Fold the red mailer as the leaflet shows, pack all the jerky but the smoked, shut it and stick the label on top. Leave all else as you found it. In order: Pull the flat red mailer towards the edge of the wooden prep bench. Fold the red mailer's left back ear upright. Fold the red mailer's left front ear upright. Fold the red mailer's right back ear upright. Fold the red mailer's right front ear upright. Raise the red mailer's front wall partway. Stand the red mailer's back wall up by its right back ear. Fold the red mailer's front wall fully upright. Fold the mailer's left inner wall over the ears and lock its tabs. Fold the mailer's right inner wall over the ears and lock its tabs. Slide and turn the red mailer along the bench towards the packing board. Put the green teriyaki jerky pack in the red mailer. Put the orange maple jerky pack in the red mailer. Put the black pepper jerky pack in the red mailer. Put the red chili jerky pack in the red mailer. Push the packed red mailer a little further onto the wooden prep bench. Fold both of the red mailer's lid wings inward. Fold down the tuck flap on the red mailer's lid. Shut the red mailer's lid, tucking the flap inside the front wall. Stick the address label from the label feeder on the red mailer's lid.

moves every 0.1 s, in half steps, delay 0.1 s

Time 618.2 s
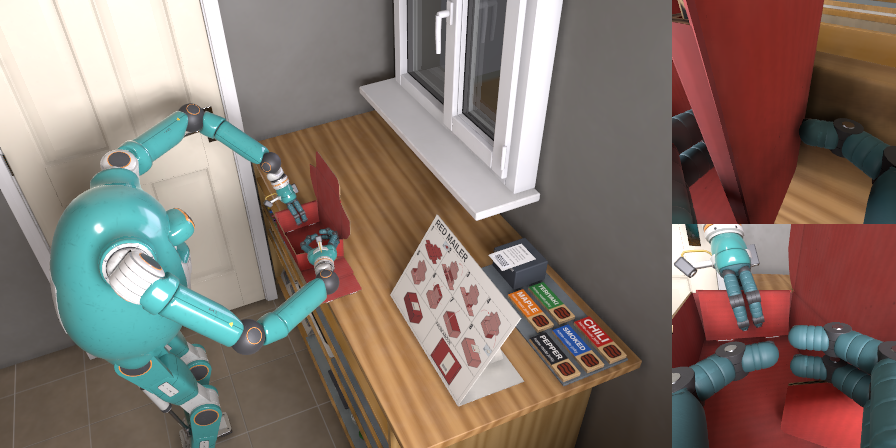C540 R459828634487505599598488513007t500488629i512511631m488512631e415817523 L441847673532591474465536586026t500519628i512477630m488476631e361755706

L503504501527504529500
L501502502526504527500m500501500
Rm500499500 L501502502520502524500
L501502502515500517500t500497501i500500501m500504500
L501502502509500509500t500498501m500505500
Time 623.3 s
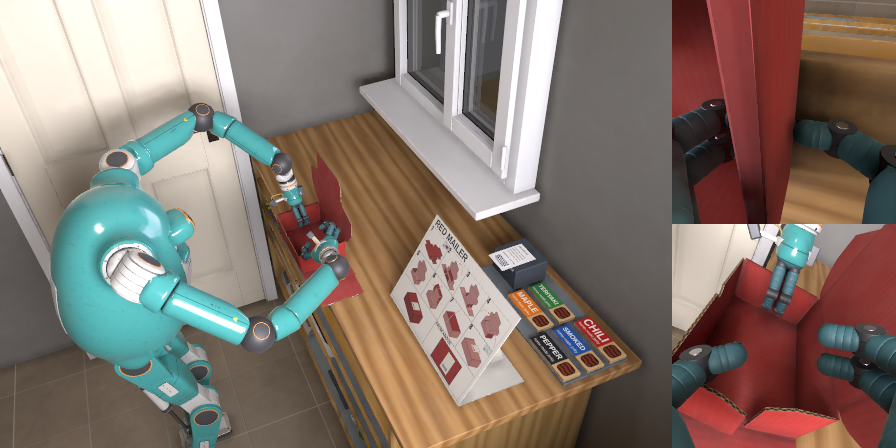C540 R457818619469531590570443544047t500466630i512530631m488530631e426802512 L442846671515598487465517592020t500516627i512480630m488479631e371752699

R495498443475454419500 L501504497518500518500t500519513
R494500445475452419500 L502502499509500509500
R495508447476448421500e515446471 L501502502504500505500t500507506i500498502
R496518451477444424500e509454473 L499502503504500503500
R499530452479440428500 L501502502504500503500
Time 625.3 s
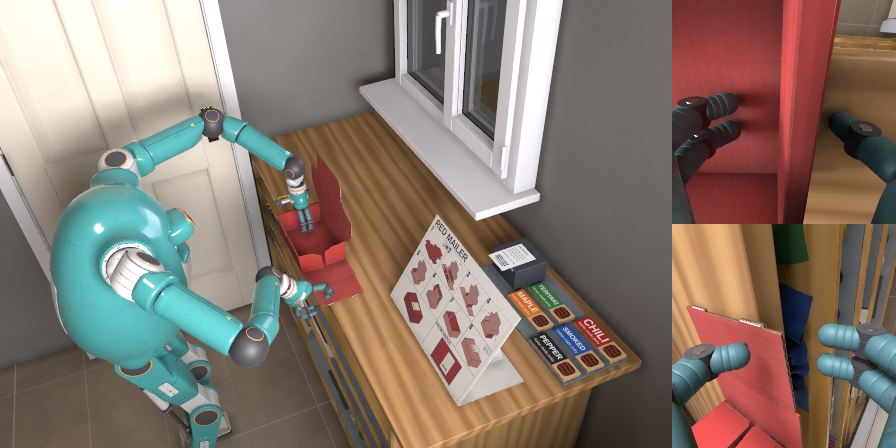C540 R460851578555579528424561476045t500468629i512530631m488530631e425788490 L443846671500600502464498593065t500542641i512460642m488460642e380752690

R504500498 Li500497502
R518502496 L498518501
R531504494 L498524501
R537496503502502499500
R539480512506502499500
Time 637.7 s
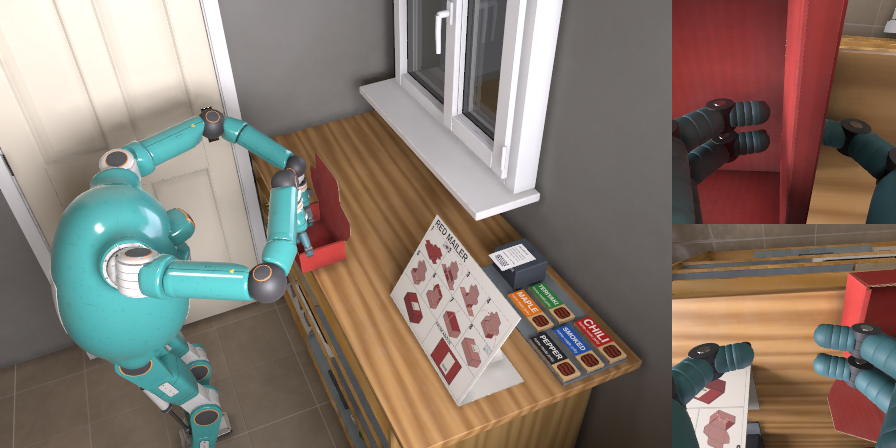C540 R452796581512599504464500593040t500471630i512528631m488528630e438757510 L444846672500600500463500593023t500524630i512483631m488484631e379753690

R474440395502500495500 Lt500495500i500505500m500505500
R476438394502500495500 Lt500495500i500505500m500505500
R476438394504502494500 L501502497t500495500i500505500m500505500
R476438394504502494500 L498502486t500495500i500505500m500505500
R478440402502500495500 L494502474500502500500t500501500i500505500m500505500
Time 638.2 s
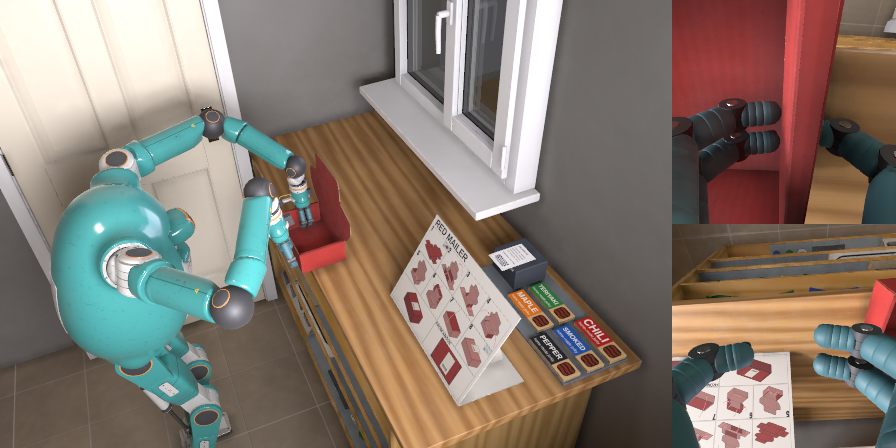C540 R445778552519598508466499594040t500471630i512528631m488528630e424744481 L444846671500600500463500593009t500517630i512491631m488491631e379753690

R482454425500500496500 L494502463t500497498i500502499m500502499
R489470450501500497500 L492504460500504500500t500492495i500505496m500505496e511492486
R495486476 L494504465t500487492i500508494m500507494
L496502473t500487492i500509494m500508495
R502502499 L498502486t500487493i500511494m500509495
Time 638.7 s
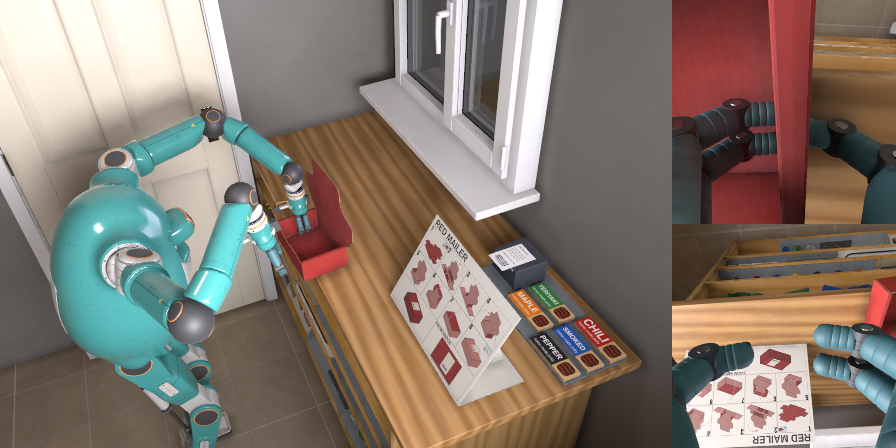C540 R442768537523597509465499594040t500471630i512528631m488528630e407736465 L442846662501600500465500594005t500515629i512492630m488494630e381751688

hold
hold
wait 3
R498502501 L497502499
L495500498
R497500499
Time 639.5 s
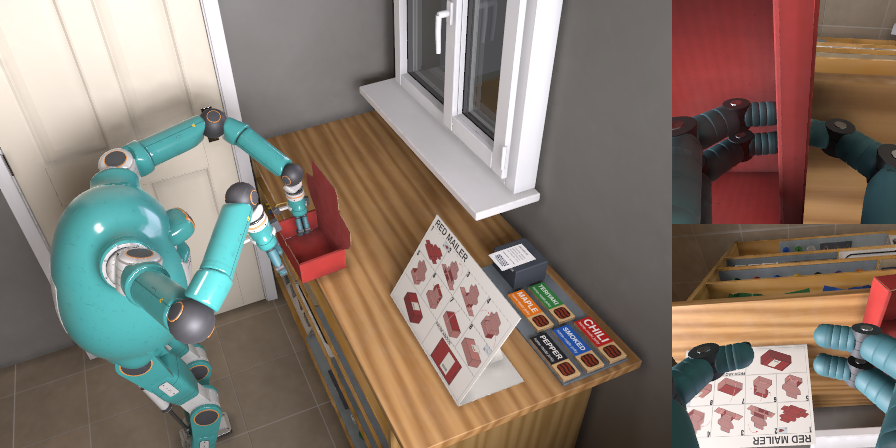C540 R442768537522597509465500594040t500471630i512528631m488528630e407736465 L442847661501600500465500594004t500514629i512492631m488494630e381751687

hold
hold
hold
Re497492499
Re493482499
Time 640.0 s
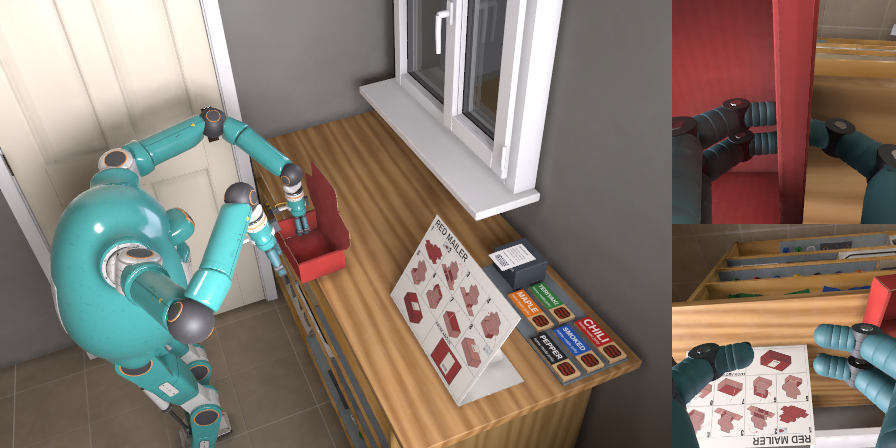C540 R441768537522597509466500594040t500471630i512528631m488528630e406736465 L442846661501600500465500594004t500514629i512492631m488493630e381751688

R500500500499500498500e488480499 Le500500500
Re486480498
Re486480498
hold
Re490484502
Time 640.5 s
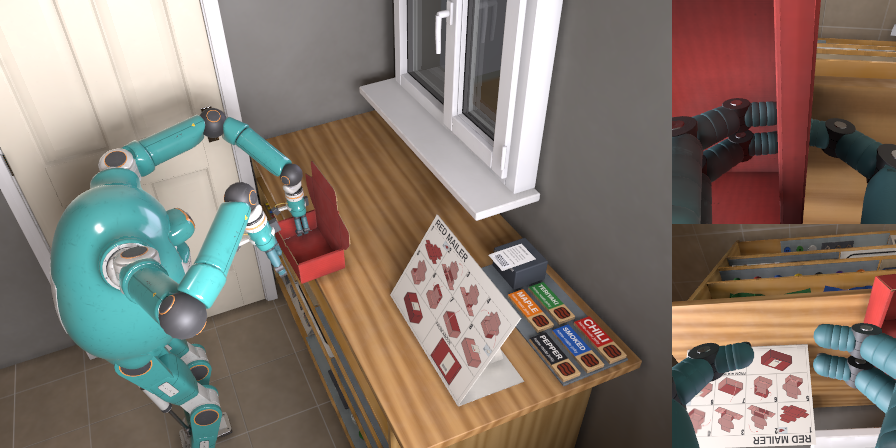C540 R442768537523597508466500594040t500471630i512528631m488528630e404731465 L442846661501600500465500594004t500514629i512492631m488493630e381751688

hold
Re490484502
hold
R500498500e491488500 Li500511493m500509496
Re492486502
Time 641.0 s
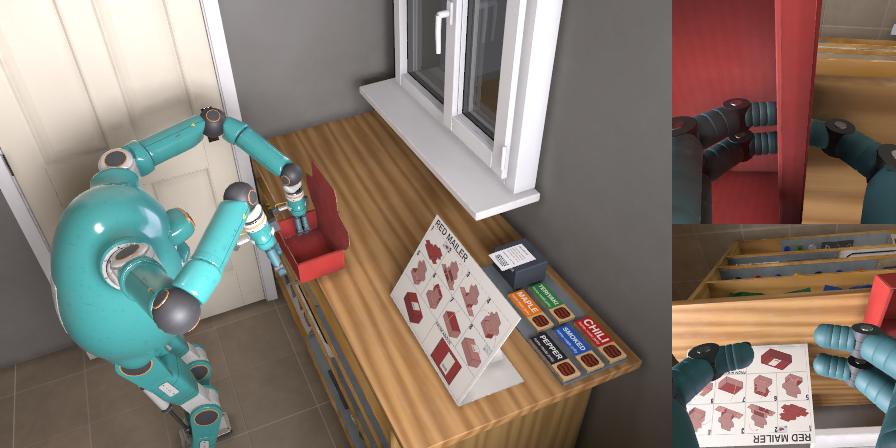C540 R441768537523597508466500594040t500471630i512528631m488528630e401728465 L442846661501600500465500594004t500514629i512492631m488493630e381751688

hold
Re492488502
hold
hold
hold
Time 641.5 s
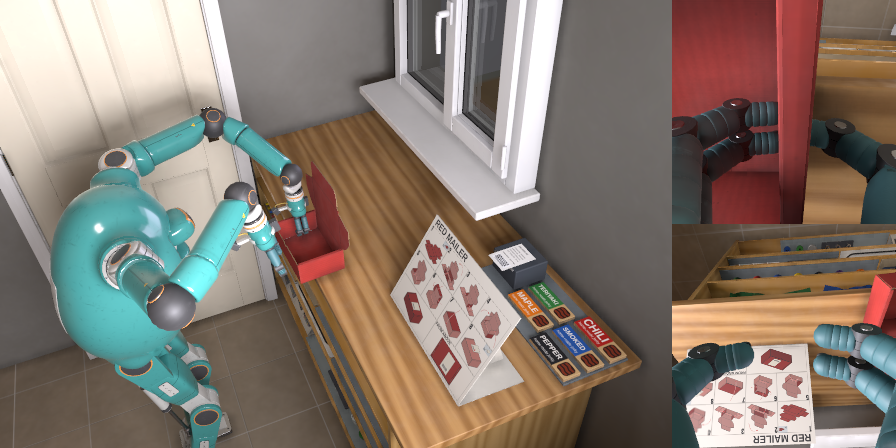C540 R441768537523597508465500594040t500471630i512528631m488528630e399724465 L442846661501600500465500594004t500514629i512492631m488494630e381751688

hold
B500499500
B500496500
B500493500
B500490500
B500488500
B500485500
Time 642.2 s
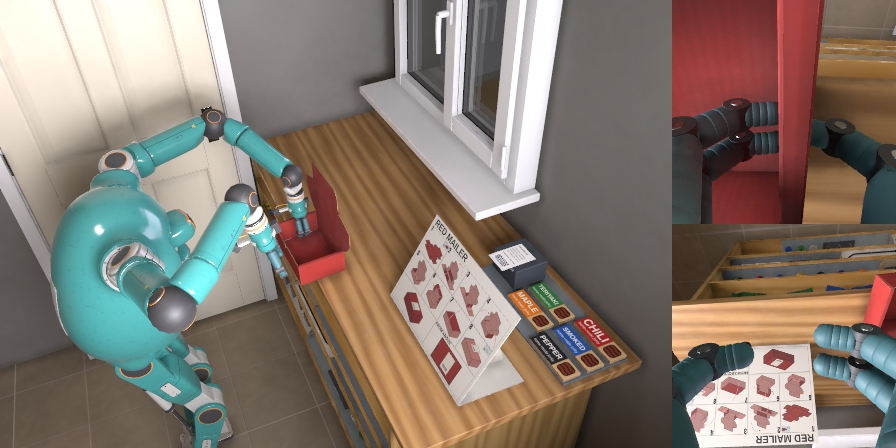C540 R442768535523597508466500594040t500471630i512528631m488528630e400725462 L443846658501600500465500594004t500514629i512492631m488494630e382751685

B500483500
B500480500
B500478501
B500476501
B500474500
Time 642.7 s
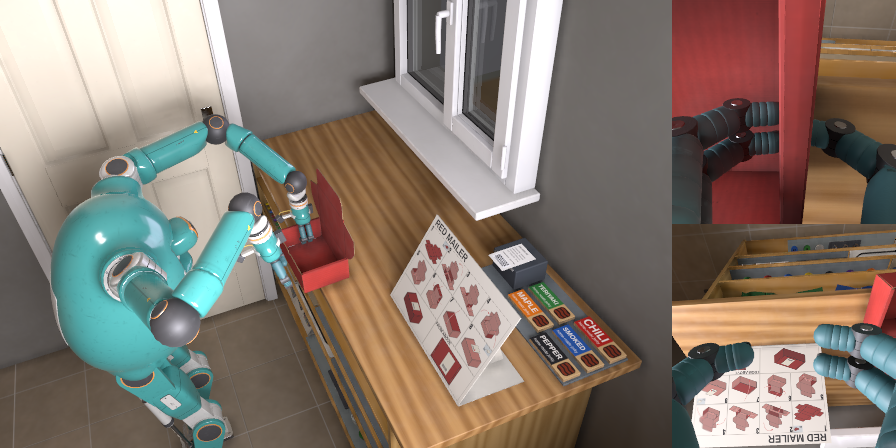C540 R446768525523597508465500594040t500471630i512528631m488528630e404725453 L446846649501600500465500594004t500514629i512493630m488493630e386751676

Li500512492 B500471500
B500469500
B501468500
B501467500
B500465501
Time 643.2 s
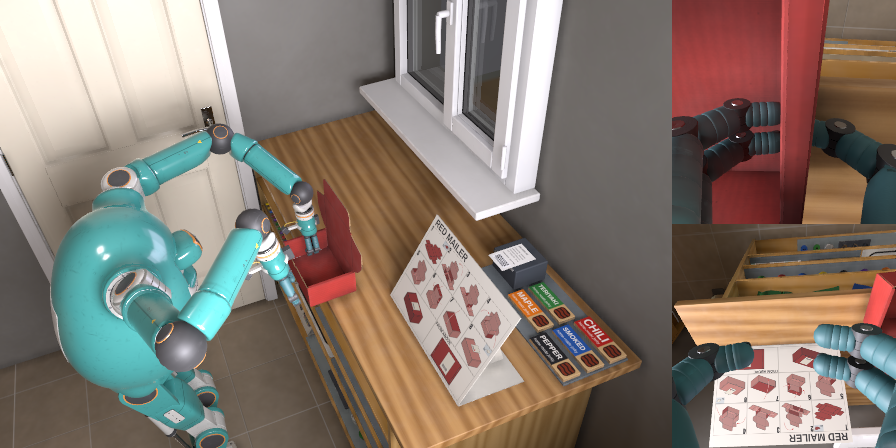C540 R452768510523597508465500594040t500471630i512528631m488528630e410725438 L452846634501600500465500594004t500514629i512493630m488493630e391751661

B500464501
B500463500
B500462500
B500461500
B500461500
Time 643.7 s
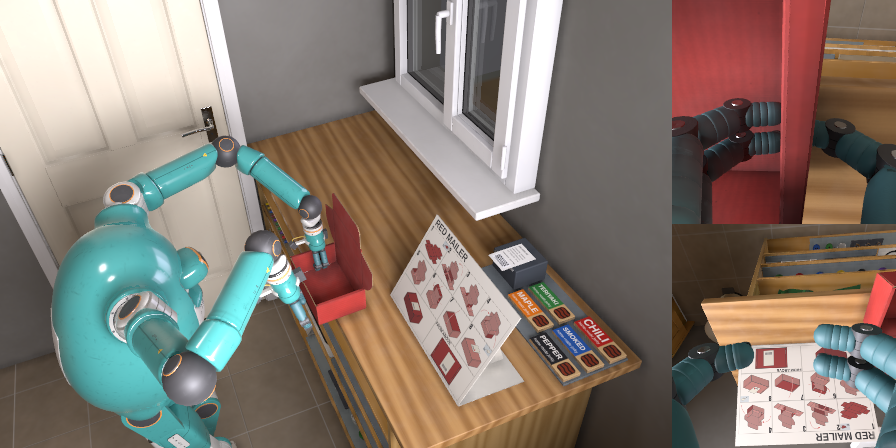C540 R459768492523597508465500594040t500471630i512528631m488528630e417725419 L459846615501600500465500594004t500514629i512493630m488493630e398751642

L500500500 B500461500
B500461501
B500461501
B500461500
B501461500
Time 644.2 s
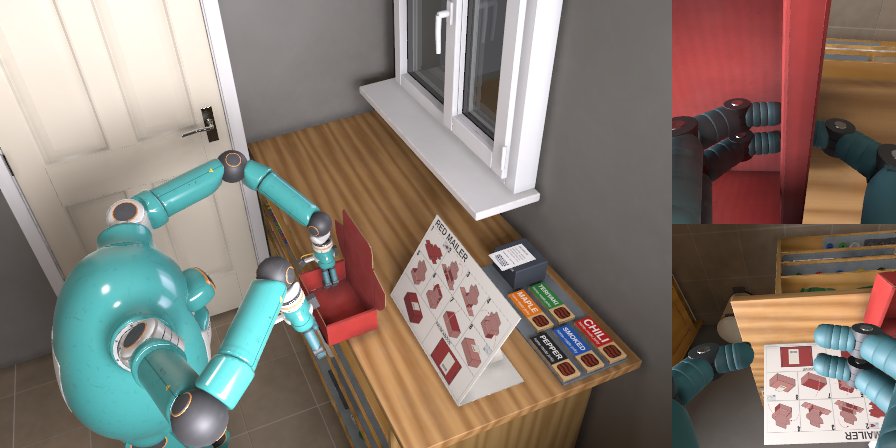C540 R466768472523597509465500594040t500471630i512528631m488528630e425725399 L466847595501600500465500594004t500514629i512493630m488493630e405751622

B501462500
B500463501
B500465501
B500466500
B500467500
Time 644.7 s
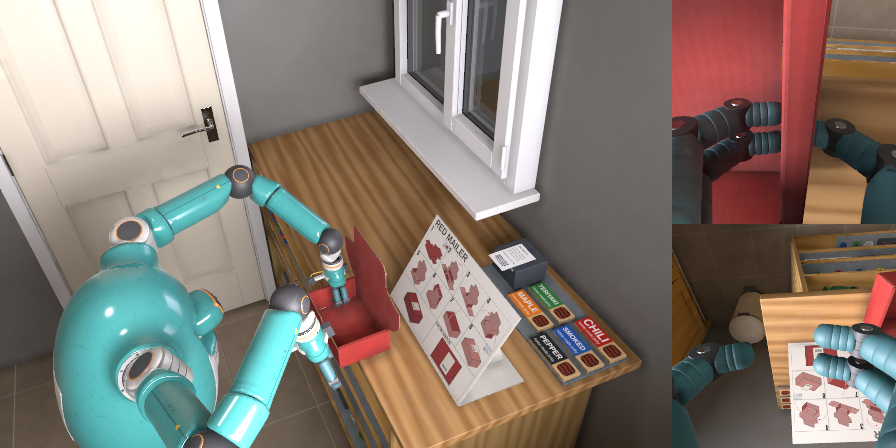C540 R474768453523597509465500594040t500471630i512528631m488528630e432725380 L473847576501600500465500594004t500514629i512493630m488493631e413751603

B500468500
B500470500
R500500500 B500472500
B500475500
B500477500
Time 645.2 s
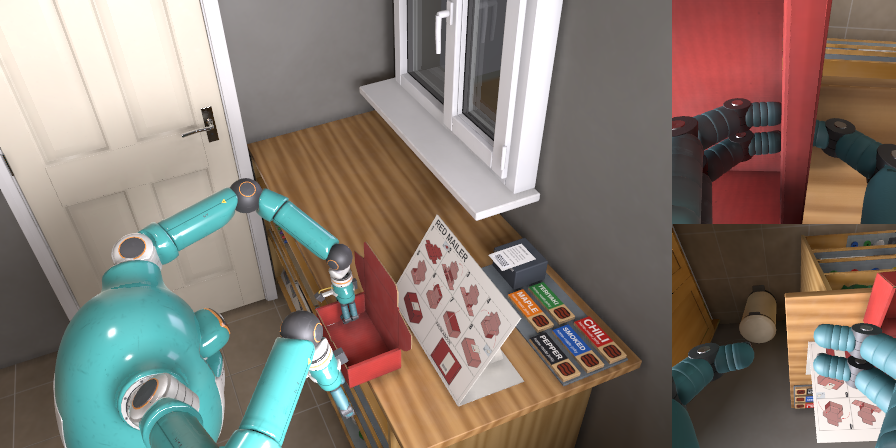C540 R480768436523597509465500594040t500471630i512528631m488528630e438725364 L479846560501600500465500594004t500514629i512493630m488493631e419751587

B500479501
B500481501
B500483500
B500486500
B500489500
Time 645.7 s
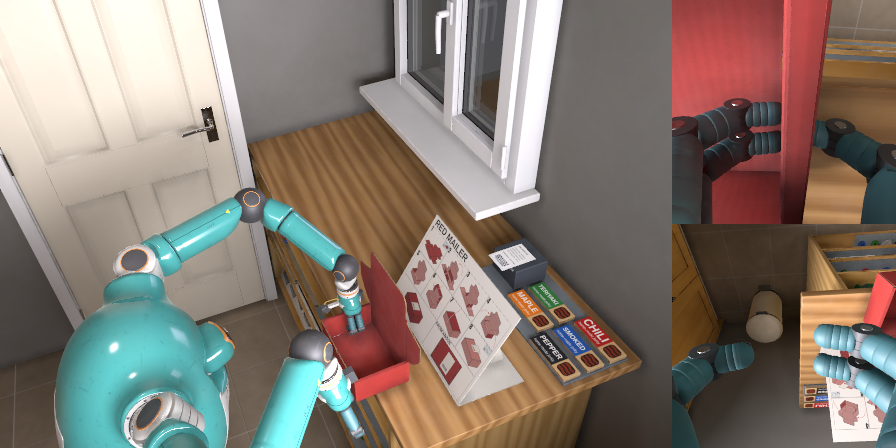C540 R484768426523597509465500594040t500471630i512528631m488528630e443725353 L483847550501600500465500594004t500514629i512493630m488493631e423751576

B500492500
B500494500
hold
hold
hold
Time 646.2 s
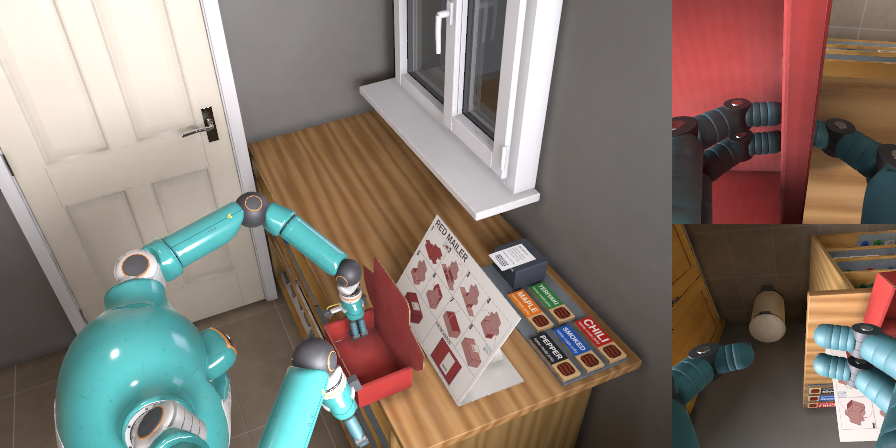C540 R486768422523597509465500594040t500471630i512528631m488528630e444725350 L485846546501600500465500594004t500514629i512493630m488493631e424751572

hold
B500499501
B500497503
B500494506
B501492508
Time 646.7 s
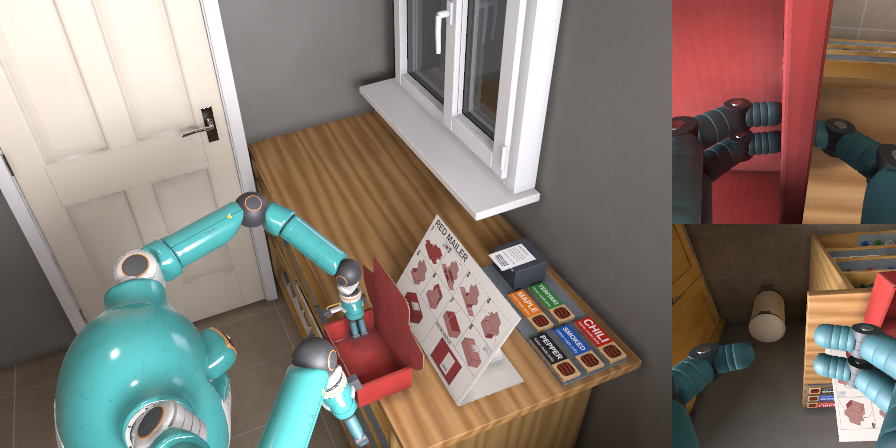C540 R486768422523597509464500593040t500471630i512528631m488528630e445725349 L485847546501600500464500593004t500514629i512493630m488493631e424751572

B501491510
B501489512
B501487514
B501485516
B501483518
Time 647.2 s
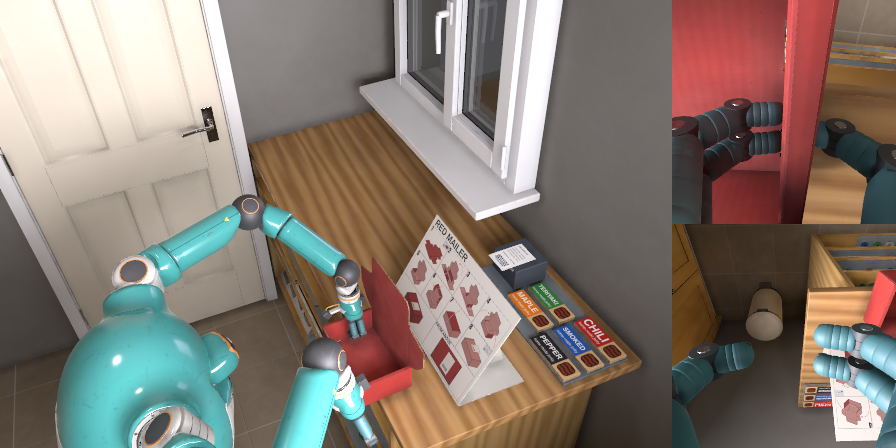C540 R490768422522597510461500592040t500471630i512528631m488528630e452725348 L483847546501600500461500592004t500514629i512493630m488493631e422751569

B502481520
B502479523
B502478525
B502476526
B503474527
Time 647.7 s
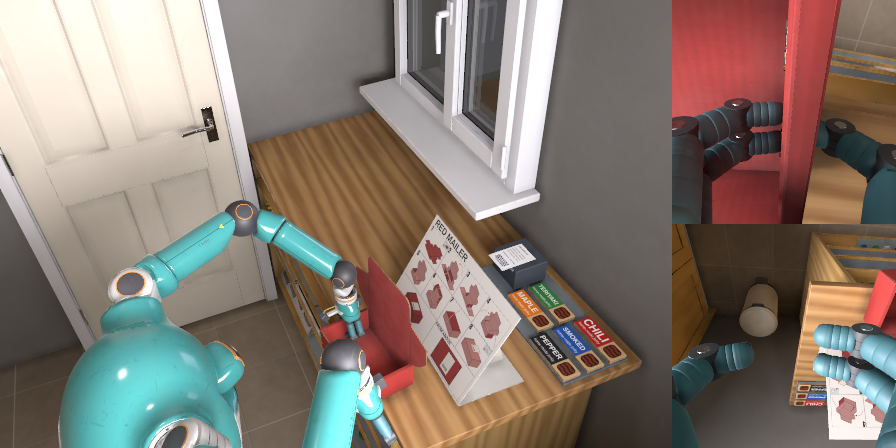C540 R498768422521597511453500588040t500471630i512528631m488528630e466725345 L481847545501600500453500588004t500514629i512493630m488493631e418751563

B503473529
B503471531
B503470533
B503469535
B503467536
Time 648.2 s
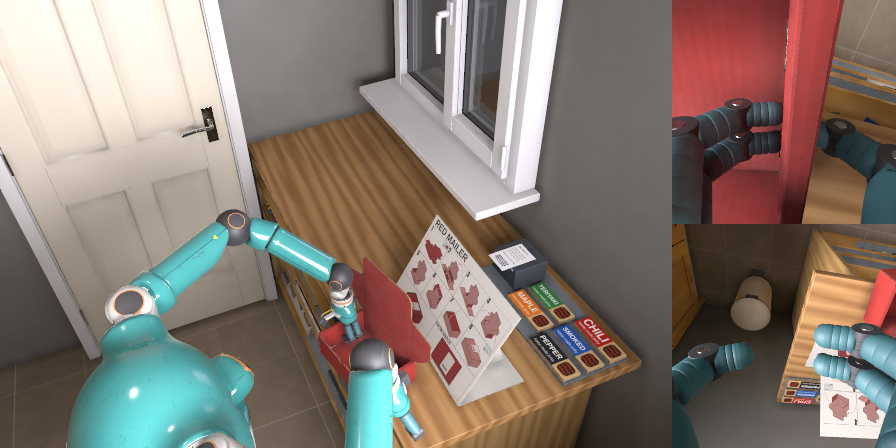C540 R509768423520597514443500582040t500471630i512528631m488528630e486725342 L479847543501600500443500582004t500514629i512493630m488493631e414751554

B504466537
B504465538
B504464539
B504463540
B504463540
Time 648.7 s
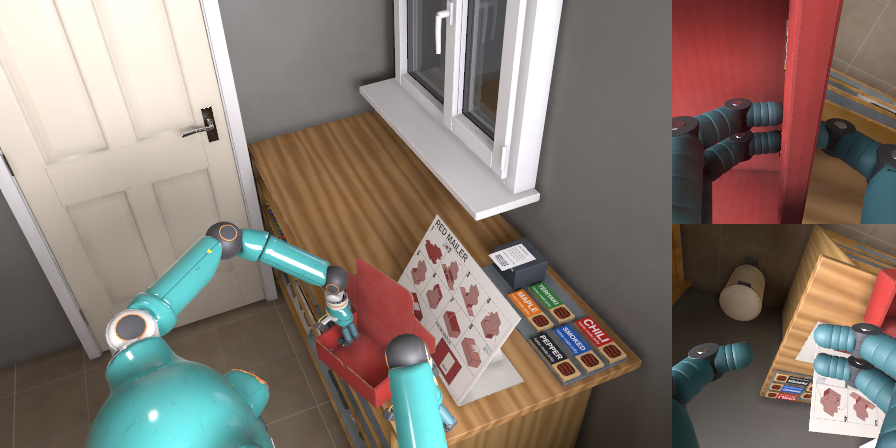C540 R523768426518597516432500573040t500471630i512528631m488528630e512725343 L475847540501600500432500573004t500514629i512493630m488493631e409751542

B504462541
B504461542
B504461543
B505461543
B505460543
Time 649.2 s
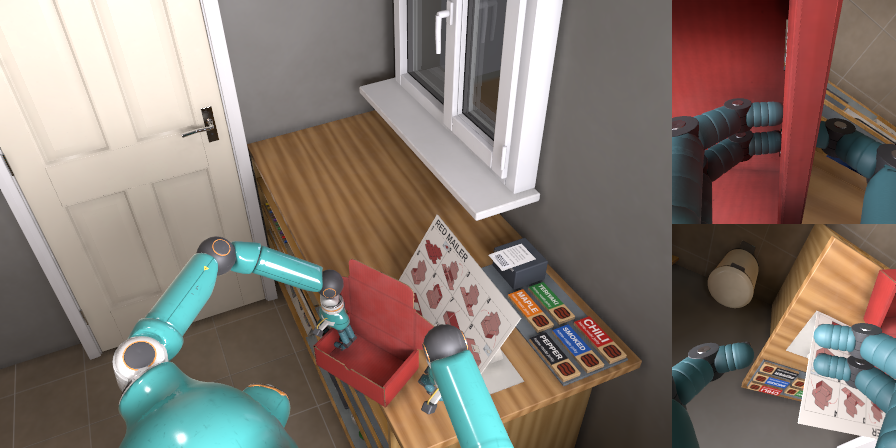C540 R537768432515597519421500562040t500471630i512528631m488528630e540725348 L472846537501600500421500562004t500514629i512493630m488493631e407751528

B504460543
B504460543
B505460544
B505460544
B504461543
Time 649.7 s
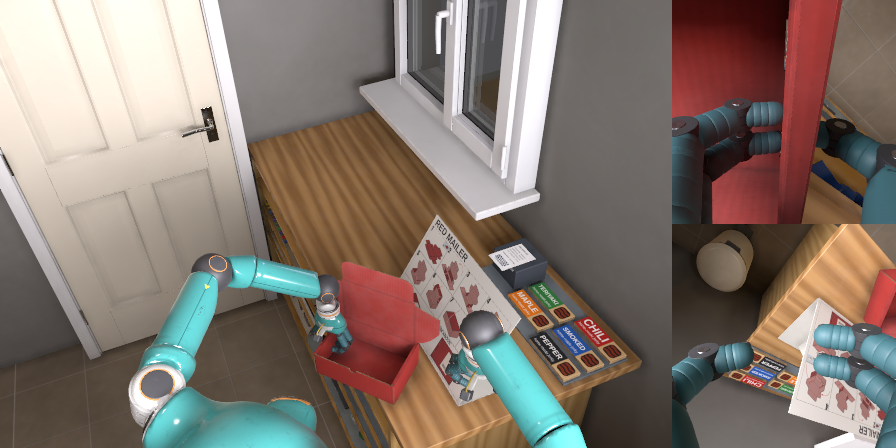C540 R551768440512597521412500548040t500471630i512528631m488528630e568725358 L470846533501600500412500548004t500514629i512493630m488493631e407751514

B504461542
B504461541
B504462541
B504463541
B504464540
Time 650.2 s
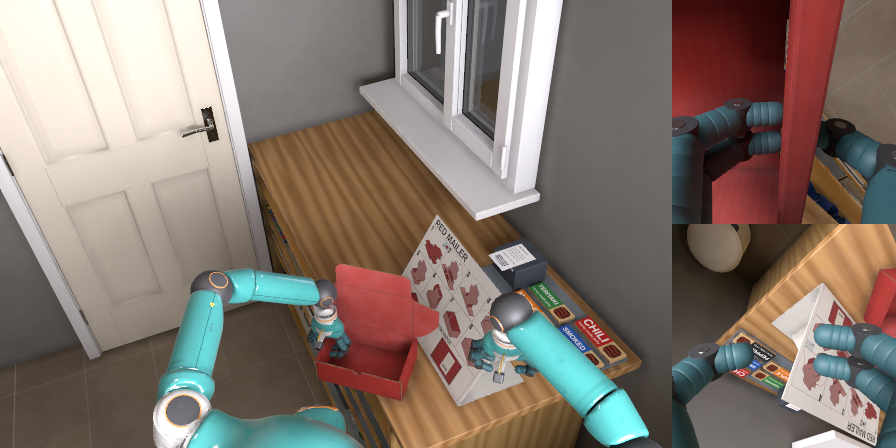C540 R564768450508597523406500533040t500471630i512528631m488528630e593725372 L468846529501600500406500533004t500514629i512493630m488493631e409751499

B504464538
B504465537
B504467537
B503468535
B503469534
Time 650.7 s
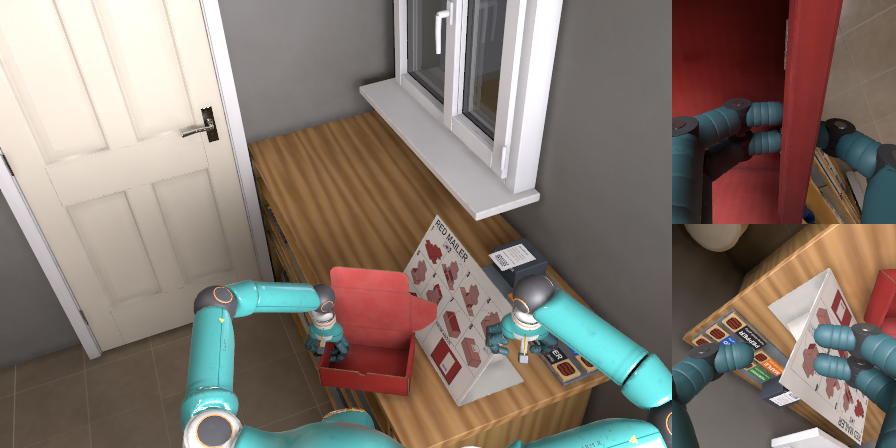C540 R573768461504597524402500519040t500471630i512528631m488528630e613725388 L467846525500600500402500519004t500514629i512493630m488493631e413751487

B503470532
B503472531
B503473529
B502475527
B502477525
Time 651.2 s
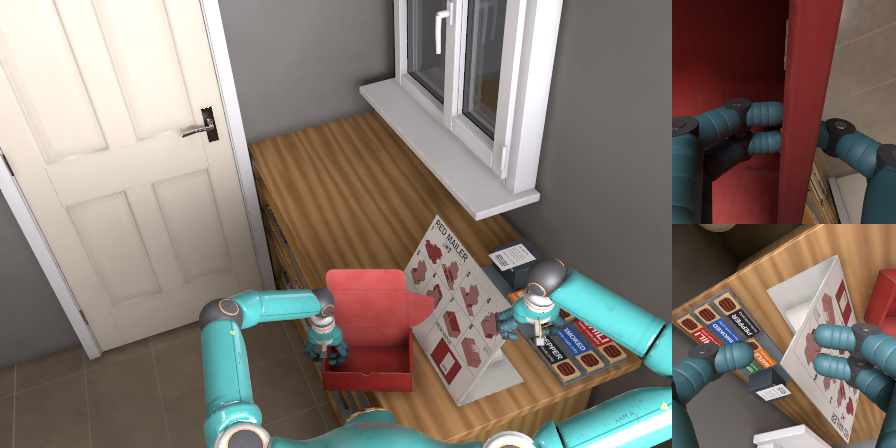C540 R580768471502597524400500507040t500471630i512528631m488528630e629725404 L466846522500600500400500507004t500514629i512493630m488493631e417751477

B502478524
B502480522
B502482520
B501484517
B501485515
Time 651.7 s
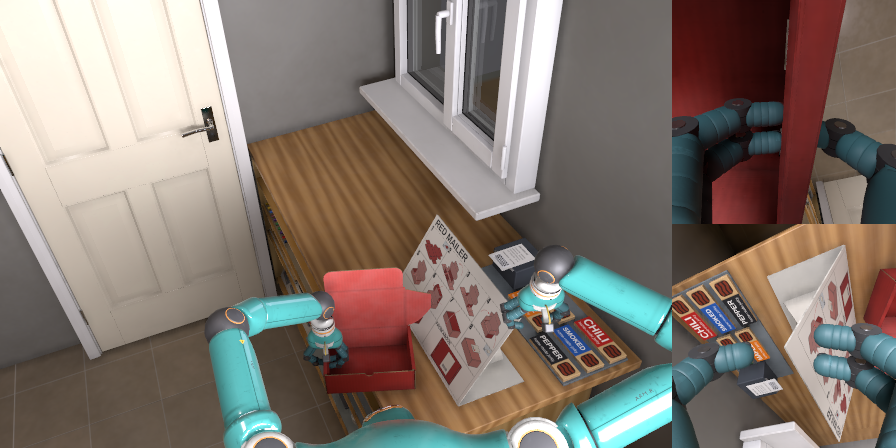C540 R583768479499597524400500498040t500471630i512528631m488528630e638725416 L466847519500600500400500498004t500514629i512493630m488493631e421751471

Lt500488494i500511492m500509495 B501487514
B501490512
B501492509
B501494506
B500496505
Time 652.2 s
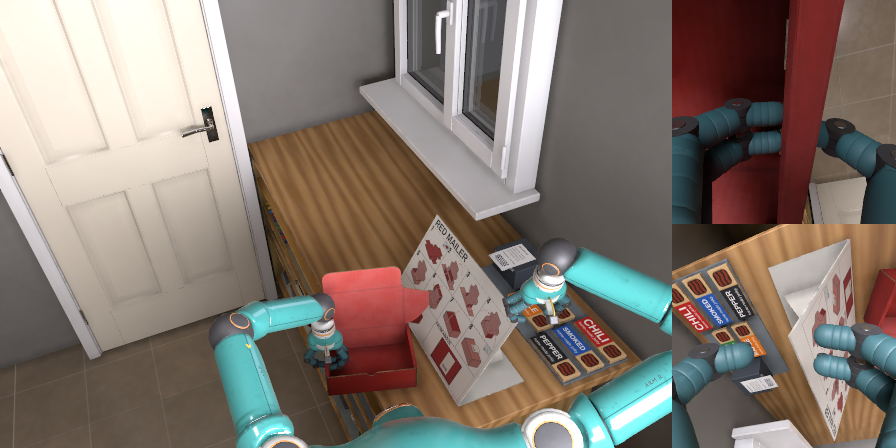C540 R585768484498597524400500493040t500471630i512528631m488528630e643725423 L466847518500600500400500493004t500514630i512493630m488493631e424751467

B500498503
hold
B500499501
B500498502
B500496503
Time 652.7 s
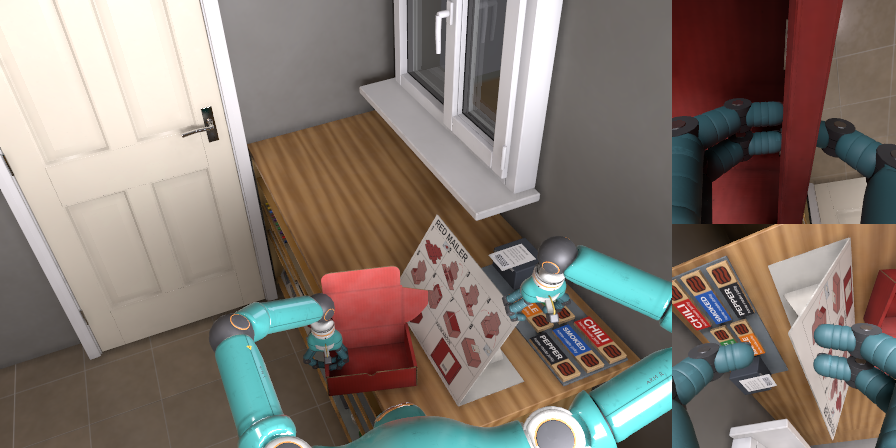C540 R585768485498597524400500492040t500471630i512528631m488528630e644725425 L466847517500600501400500492004t500514630i512493630m488493631e424751466

B500495504
B500495505
B501494506
B501493507
B501493508
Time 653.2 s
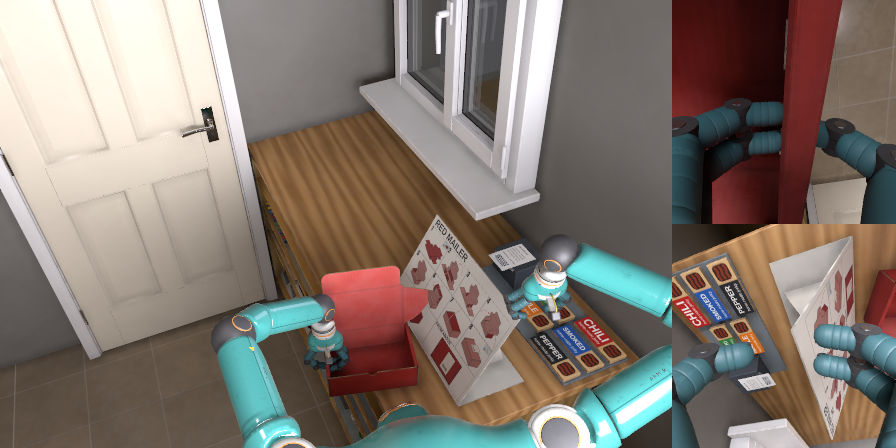C540 R586768486498597524400500490040t500471630i512528631m488528630e646725427 L467846517500600501401500490004t500514630i512493630m488493631e426751465

B501492509
B500491510
B500491510
B501491511
B501490511
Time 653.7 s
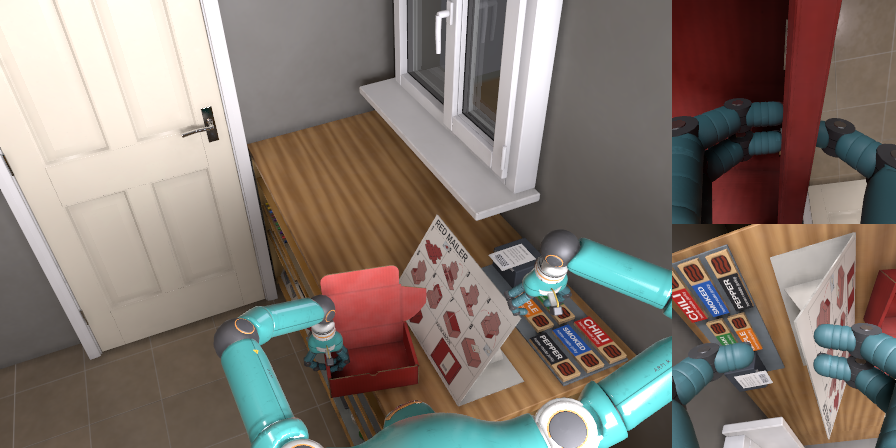C540 R587768489497597524401500487040t500471630i512528631m488528630e649725432 L467846516500600501401500487004t500514630i512493630m488493631e427751463

B501489511
B501489511
B501490512
B501490512
B501490511
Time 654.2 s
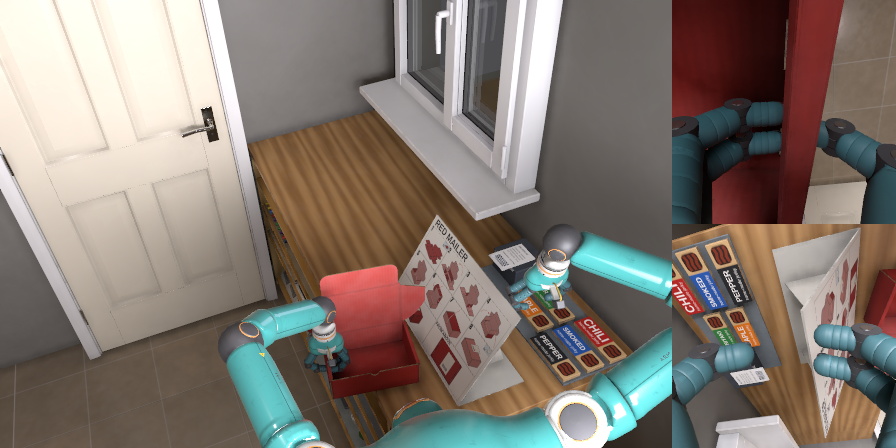C540 R589768493496597524402500482040t500471630i512528631m488528630e653725439 L467846515500600501402500482004t500514630i512493630m488493631e430751460

B501490511
B501490510
B500490510
B500491509
B501492509
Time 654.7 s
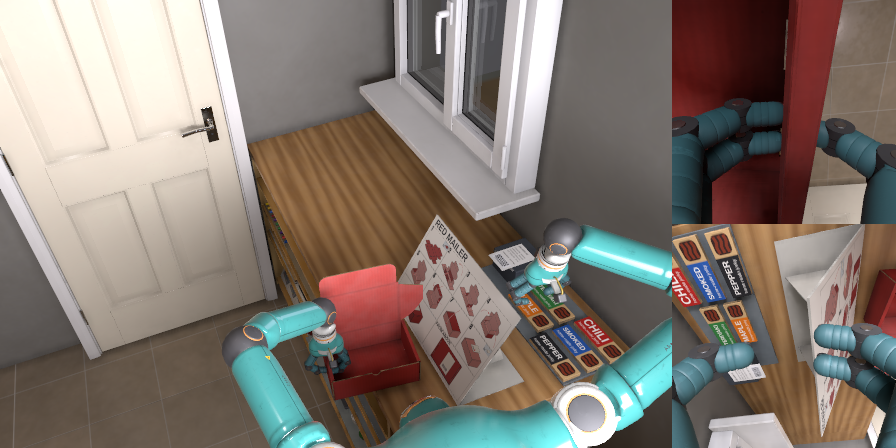C540 R590768497495597524402500478040t500471630i512528631m488528630e656725446 L467847514500600501402500478004t500514630i512493630m488493631e432751457

B501493508
B501494507
B500494506
B500495506
B500496505
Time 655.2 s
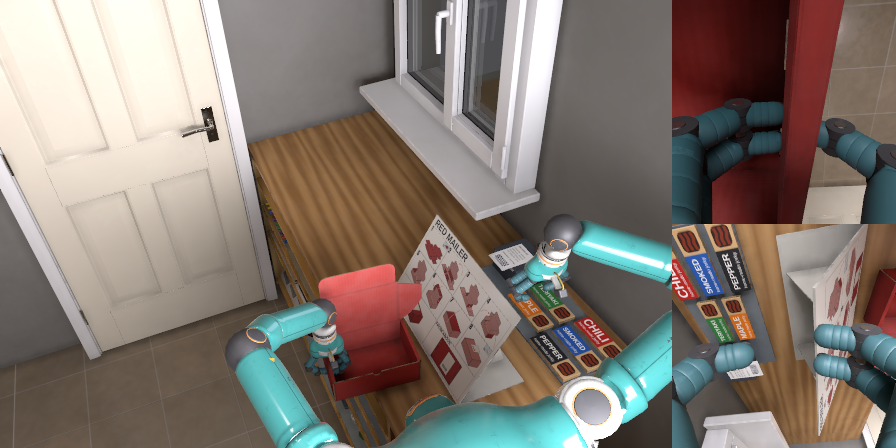C540 R590768500494597523403500475040t500471630i512528631m488528630e658725451 L467847513500600501403500475004t500514630i512493630m488493631e434751456

B500497503
B500498502
hold
hold
B500499501
